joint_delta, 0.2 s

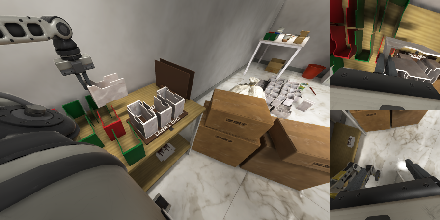R joints 114 114 -85 140 -78 92 -172, 267 -362 289, 37 14 -92, 36 -93 0, 110. L joints 48 119 -55 97 108 -85 64, 232 590 264, -1 0 -100, 99 -17 -1, 8. Torso joints 363. Base. Head 38 43. Camera 105 51 521, 58 45 -68, 62 -79 0

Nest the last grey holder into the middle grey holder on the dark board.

R500501500500500500499500 L467400604477454443390492 B500500500
